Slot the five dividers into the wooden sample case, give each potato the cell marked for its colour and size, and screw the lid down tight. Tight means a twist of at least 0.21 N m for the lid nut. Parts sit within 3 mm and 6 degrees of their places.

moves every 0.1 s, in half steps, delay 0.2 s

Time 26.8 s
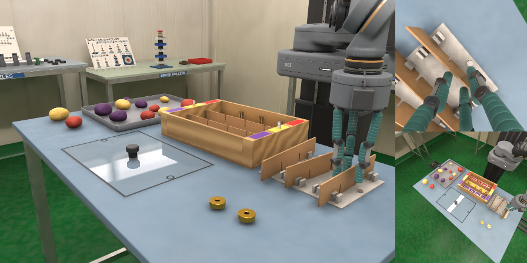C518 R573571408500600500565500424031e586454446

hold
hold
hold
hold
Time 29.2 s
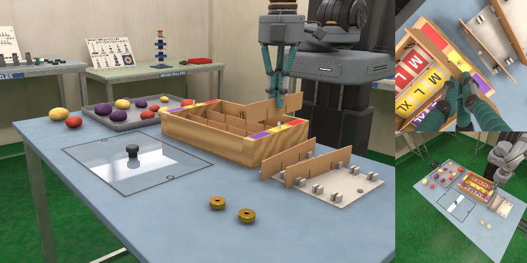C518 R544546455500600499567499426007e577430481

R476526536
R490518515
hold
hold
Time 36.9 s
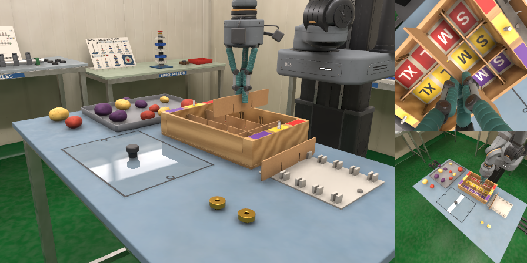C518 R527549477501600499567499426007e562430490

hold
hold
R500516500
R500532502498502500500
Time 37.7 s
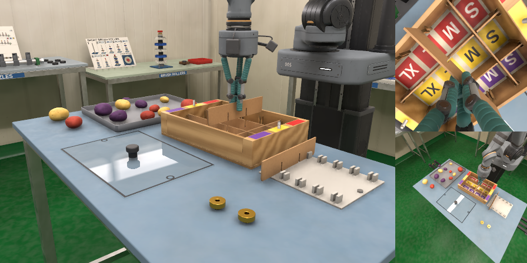C518 R525556479501600500568499426007e556433489

R500536500
R500536500
R500534500
R500528500500500502515
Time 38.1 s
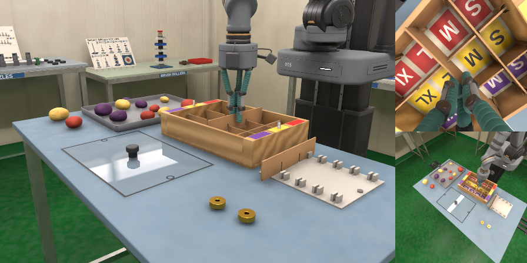C518 R525564479501600500568499426007e549437487

R500518500
hold
hold
R500504500
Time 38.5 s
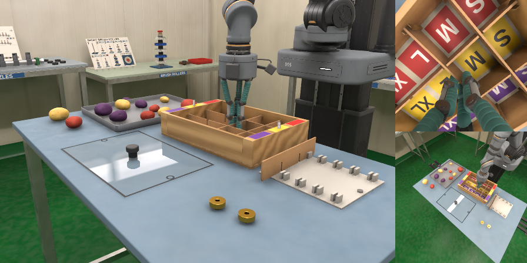C518 R525570479500600500567500426010e545441485

hold
hold
hold
R500474500
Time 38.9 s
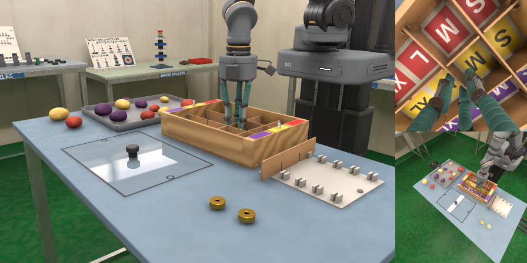C518 R525571479500600500567500426022e545441485

R502448498
R510434485
R522436468500500498508
R535448441500498498500
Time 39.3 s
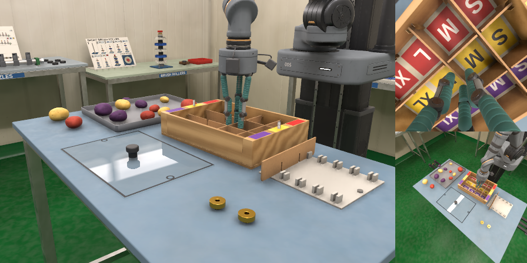C518 R525565479500600500567500426022e549437487

R547462421
R556474412
R558482410
R556492408500498500500
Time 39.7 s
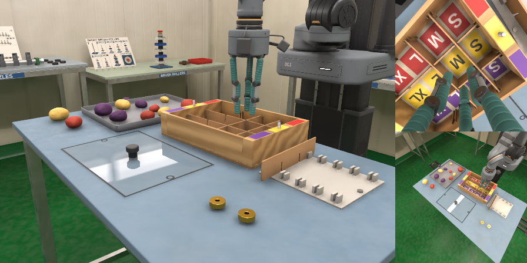C518 R532553468500600500568500427030e563432484

R554500407
R554510411
R549520421
R534528443
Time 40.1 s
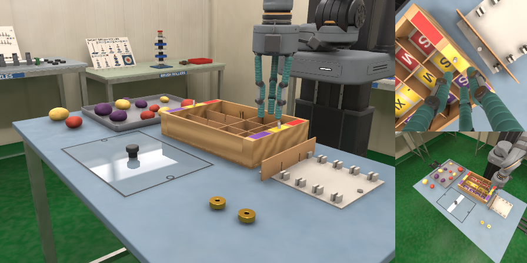C518 R543551448499600501569501427030e572433475

R520530468
R507520487
hold
R500500500498498500500
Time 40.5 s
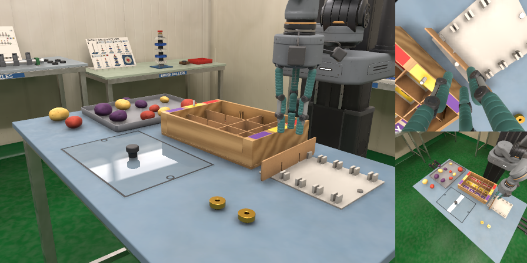C518 R551557435500600501569501427030e575438466

hold
hold
R498520500
R498538500
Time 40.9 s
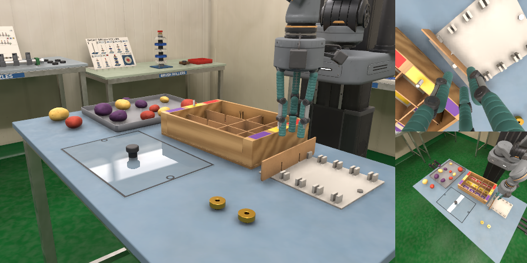C518 R551558435500600500569500428030e574438465

R500548500
R500548500
R500542500e490530481
R500532500
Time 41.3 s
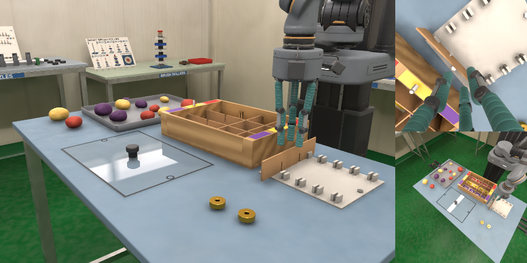C518 R551564435500600500569500428030e572442462

R500518500
hold
hold
R500500500500498500470
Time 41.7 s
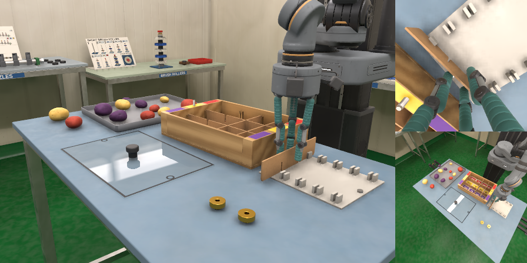C518 R551571435500600500569500428030e570446458

hold
R500502500500500500500
hold
hold
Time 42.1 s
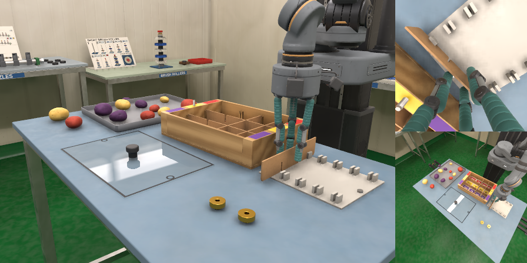C518 R551572435500600500570500428030e570446458

hold
hold
hold
hold
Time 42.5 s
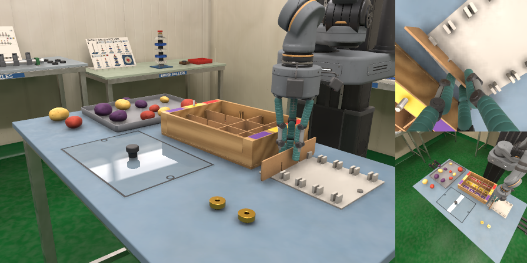C518 R551572435500600500570500428015e570447458

hold
hold
hold
hold
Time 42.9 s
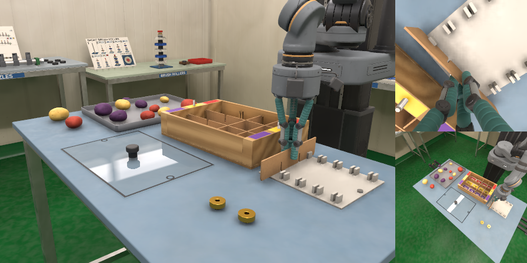C518 R551572435500600500569500428008e570447458

hold
R498474502
R498446504
R493422513
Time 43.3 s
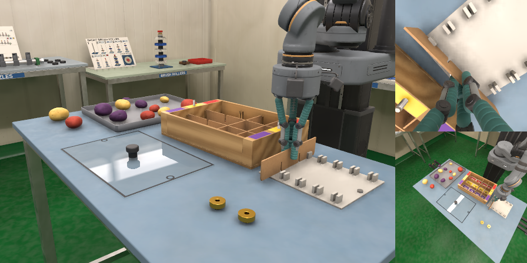C518 R551572435500600500569500428008e570447458

R485412527
R471418545
R459432560
R450450573502502498500
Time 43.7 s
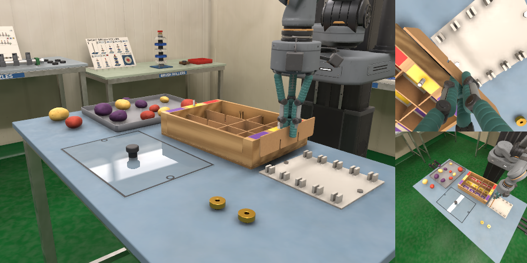C518 R549557438499600499570500428007e574437468

R443466580
R442480586
R440490586
R440498586
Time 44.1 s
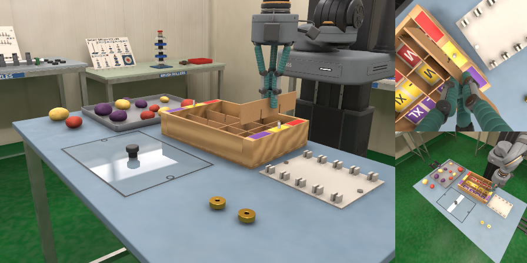C518 R540545452500600499569500428007e573430481

R440504586502502500500
R440510586
R442514586
R445520583
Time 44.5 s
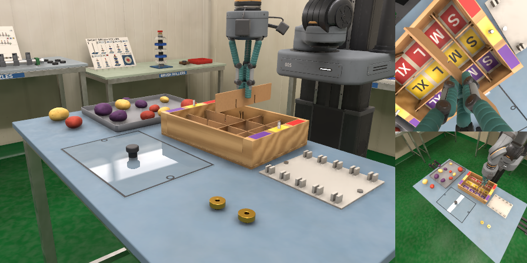C518 R527544471500600499569499427007e565429489

R448524575
R460524556
R474520537e473512511
R490512517
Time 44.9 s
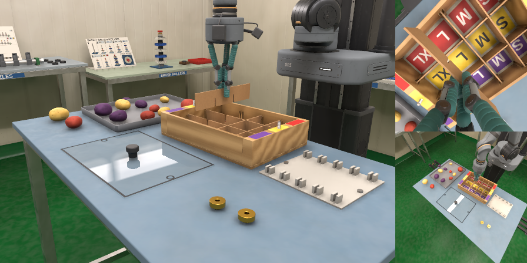C518 R515548489501600500569499427007e554430496

R500502504
hold
hold
R500516500500502500500
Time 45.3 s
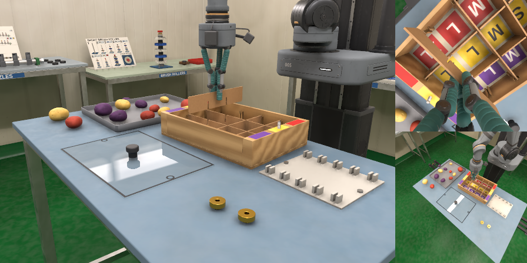C518 R512551494500600500569500427007e550432498

R500532500
R500540498
R500538500
R500534500
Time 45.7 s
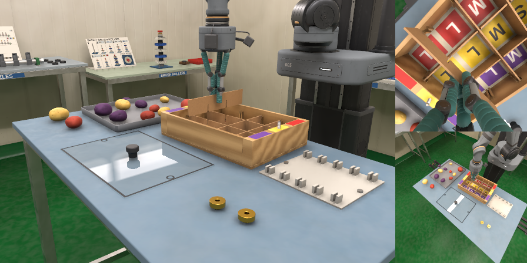C518 R512554494500600500568500427007e547433497

R500534500
R500536500
R498536502
R498532502
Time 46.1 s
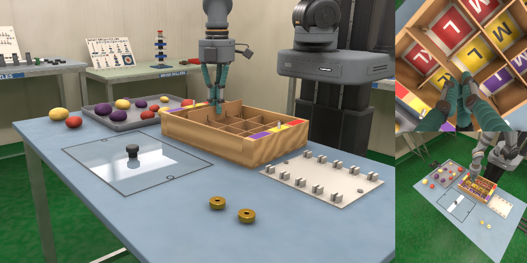C518 R512562493501600500568500426007e541437496

R498528502500500500515
R498518500
R498508500
hold
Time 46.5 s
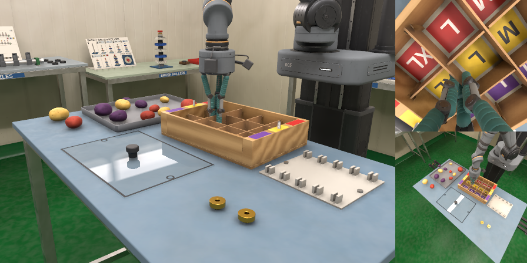C518 R512569494501600500568500426008e536441496

R502500500
hold
hold
hold
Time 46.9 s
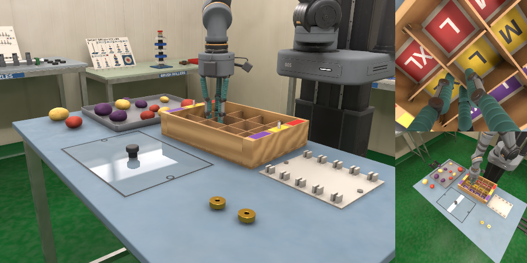C518 R512570494500600500568500426022e535442496

R500474500
R500446502
R491430511500504500500
R479430524500508500530
R459442546500516500500
